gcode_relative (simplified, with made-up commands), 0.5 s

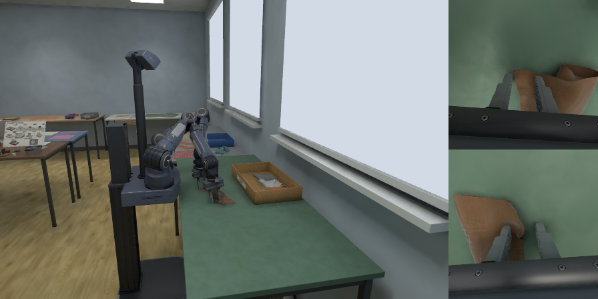R 370 -167 25, 12 3 -99, -97 -22 -13, 35. L 317 44 21, 4 2 -100, 97 23 5, 31. Base. Camera 144 -1588 688, 19 95 -25, 98 -19 0

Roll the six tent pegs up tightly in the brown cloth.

T1 G91 G1 X-1.8 Y1.0 Z-6.1 A1.0 B-3.6 C0.0 S35.0
